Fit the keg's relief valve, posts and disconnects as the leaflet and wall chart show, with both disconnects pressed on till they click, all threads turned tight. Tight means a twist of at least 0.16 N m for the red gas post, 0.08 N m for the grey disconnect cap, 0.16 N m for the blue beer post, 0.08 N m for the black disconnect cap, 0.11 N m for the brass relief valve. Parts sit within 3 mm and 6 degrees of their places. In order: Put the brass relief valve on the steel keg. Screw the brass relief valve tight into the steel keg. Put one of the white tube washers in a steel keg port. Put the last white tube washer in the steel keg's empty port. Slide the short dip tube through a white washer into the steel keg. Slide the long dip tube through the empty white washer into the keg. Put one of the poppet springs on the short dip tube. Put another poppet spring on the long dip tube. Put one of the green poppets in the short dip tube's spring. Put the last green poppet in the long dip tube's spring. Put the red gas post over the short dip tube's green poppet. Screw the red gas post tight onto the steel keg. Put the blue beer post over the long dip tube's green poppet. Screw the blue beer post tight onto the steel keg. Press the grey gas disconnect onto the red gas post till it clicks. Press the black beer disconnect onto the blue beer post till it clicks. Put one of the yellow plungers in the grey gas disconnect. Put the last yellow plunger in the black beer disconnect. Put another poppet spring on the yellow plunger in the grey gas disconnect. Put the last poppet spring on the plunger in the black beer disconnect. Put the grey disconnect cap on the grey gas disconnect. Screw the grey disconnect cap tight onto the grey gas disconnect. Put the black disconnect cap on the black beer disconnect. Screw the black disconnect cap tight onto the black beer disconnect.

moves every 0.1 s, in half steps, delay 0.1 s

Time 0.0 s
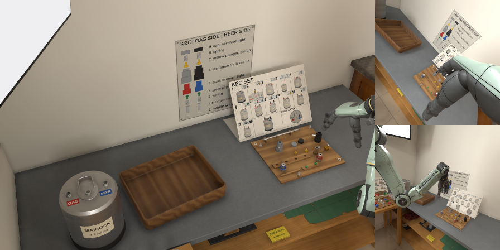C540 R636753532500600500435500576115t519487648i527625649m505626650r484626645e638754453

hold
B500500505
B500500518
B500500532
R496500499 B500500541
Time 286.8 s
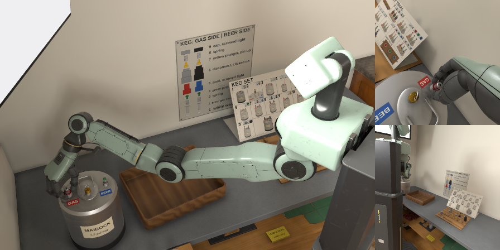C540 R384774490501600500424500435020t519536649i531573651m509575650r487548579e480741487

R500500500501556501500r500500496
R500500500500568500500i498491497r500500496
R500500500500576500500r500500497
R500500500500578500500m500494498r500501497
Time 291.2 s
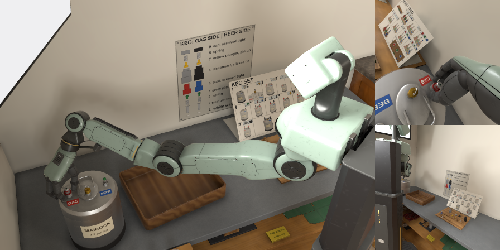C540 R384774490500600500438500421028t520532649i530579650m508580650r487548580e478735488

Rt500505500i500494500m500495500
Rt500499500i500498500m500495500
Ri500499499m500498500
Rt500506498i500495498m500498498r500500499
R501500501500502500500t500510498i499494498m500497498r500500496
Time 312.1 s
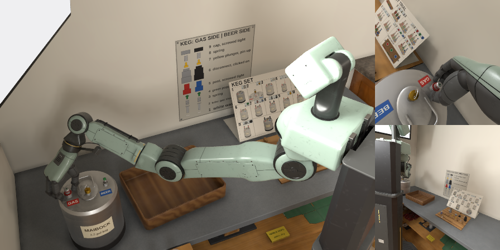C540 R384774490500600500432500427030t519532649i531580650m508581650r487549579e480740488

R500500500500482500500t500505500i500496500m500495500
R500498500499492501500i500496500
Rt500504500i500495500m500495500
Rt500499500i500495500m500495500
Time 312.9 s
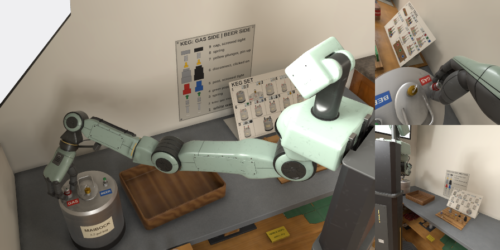C540 R384774490500600500439500421020t520536649i531575650m508575650r487549579e478733489

R501500499500536500500t501508498r500500496
R500500497499538501500t501508498m499495498r500500497
R499500499500538500500t501509497r500500497
R500500500500550500500t501510497r500500497
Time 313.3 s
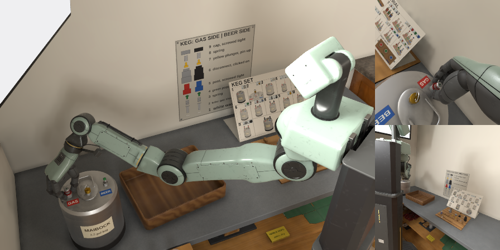C540 R384774490500600500419500442019t519536649i531575650m508574649r487549574e482746486

R500500500500564500500r500501497
R500500500500572500500r500501497
R499500499501576499500t502510498r500501497
R499500499501578499500
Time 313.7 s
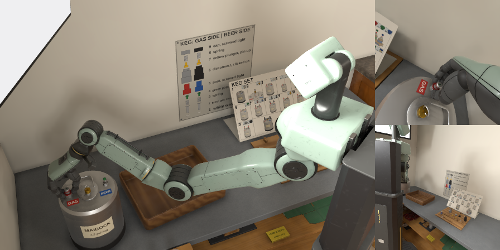C540 R384774490500600499401500484019t519537648i531575650m508574649r487550571e486756481

R499500499503580500500r500501498
R497500500503582500500
R499500501501582499500r500501498
R500500500501582499500
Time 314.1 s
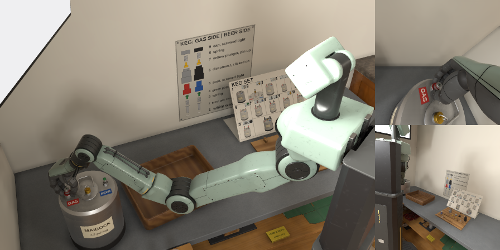C540 R384774490500600499414501552019t519536649i531574650m508574649r487551568e486761468

R497500500503580500500
R497500500504578498500
R499500501503576497500
R499500501501564499500
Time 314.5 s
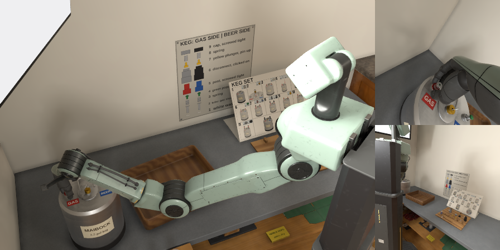C540 R384774490499600499459501591019t519536649i531574650m508574649r487551567e479751460

R499500501501550499500
R499500501501542499500
R499500501501540499500
R499500501501538499500t502508498m500498499
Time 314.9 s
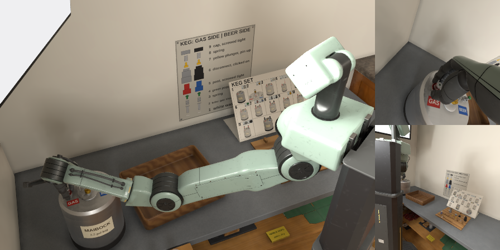C540 R384774490499600500490500599019t519536649i530574650m508574649r487551567e475742458

R499500501500526497500t501503500i500499500m500499500
R500500503500512497500t500499500i500501500m500501500
hold
R500500503500498500500t501500500i500501500
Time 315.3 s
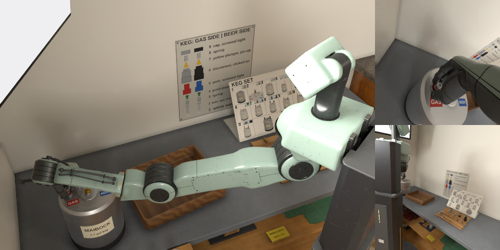C540 R384774490500600500506500600021t518534649i531575650m508575650r487551567e471730457

R500502500500484500500t501500500i500502500m500501500
R500502500500470500500t501498500i500504500m500503500
R501502501500464500500t501496499i500504500m500504500
R501500501500462500500
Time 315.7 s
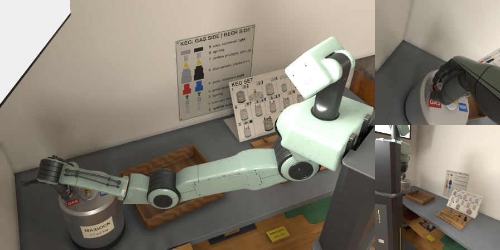C540 R384775490500600500491500600026t519532649i531578650m508577649r487551567e473738458

R500500500500458500500t500498500i500502500m500502500r500500501
R500500500500446500500t500501500r500498506
R500500500500434500500m500501500
R501502501500426500500r500499506
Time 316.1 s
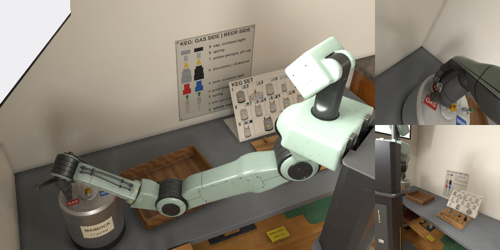C540 R384774490500600501448500585030t519531648i531580650m508580649r487549572e481754461

R501502501497420500500t501501500r500499507
R501500501497418500500m501501500
R499498501499418501500
R499500501499420501500r500500502
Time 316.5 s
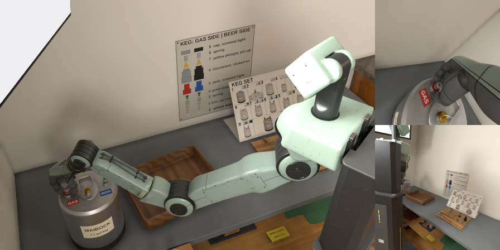C540 R384775490501600501411500546030t519532648i531580650m508580649r487548578e485760467

R500500500497420500500
R500500500497422500500
R501500501497424500500
R501500501497424500500
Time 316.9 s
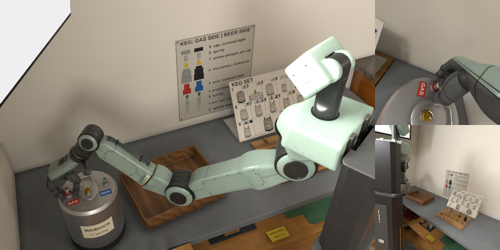C540 R384775490500600501401500486030t520532648i531580650m509581650r487548580e486759477

R499498501497428500500
R499498501497440497500
R500500500497454497500
R501500501497462500500
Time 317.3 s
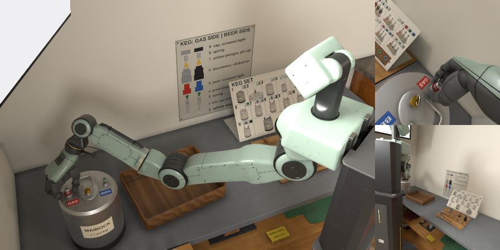C540 R384775490500600501423501437030t520532648i531580650m509581650r487548580e481744486

R503498500499462501500
R500498500500466500500t500502500i500498500m500498500
R500498500500478500500t500504500i500495500m500496500
R500498500500490500500i500495500m500496500
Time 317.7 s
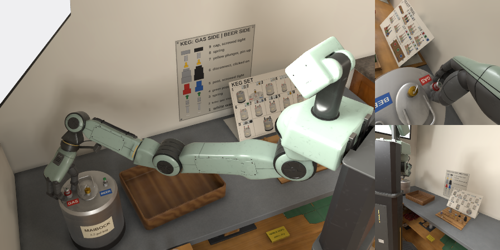C540 R384774490500600500440500420026t520533648i531578650m509579650r487548580e478732489

Rt500504500i500495500m500496500
R500500500500504500500t499500500i500499500m500496500
R500500500500520500500t500498500m500496500
R500500500500534500500t500501500i500498499m499500500
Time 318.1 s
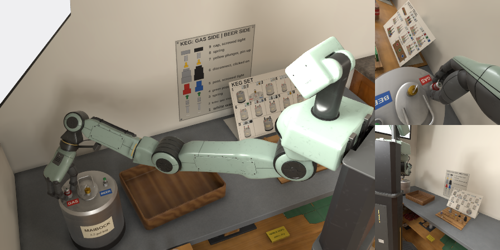C540 R384774490500600500436500423022t519534649i531576650m509575650r487548580e478735488

R501500499500540500500t500505499i500496499m499499499r500500499
R501500501500540500500t501509498i499495499m500497499r500500497
R500502500500546500500t501510498i499494499m500496499r500500496
R500502500500560500500m500496499r500500496
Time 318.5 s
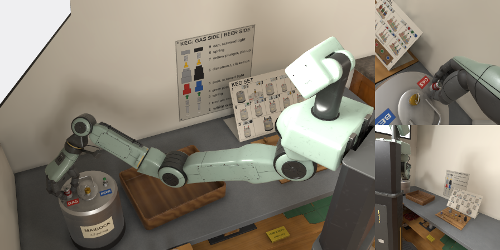C540 R384774490500600500417500444019t519536648i531575650m508574650r487548578e482746486

R500500500500570500500t502509498i499494498r500500497
R500502500500574500500r500500497
R500502500501578499500r500500497
R499500499501580499500r500501497
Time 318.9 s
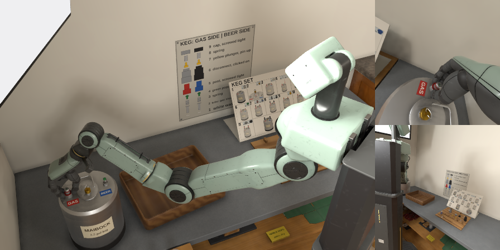C540 R384775490500600499400500495018t519537648i531574650m508574650r487548573e486758479

R499500499501580499500r500501497
R499500501503580500500
R499502501503582500500t506509498m500496498r500501497
R499502499501582499500
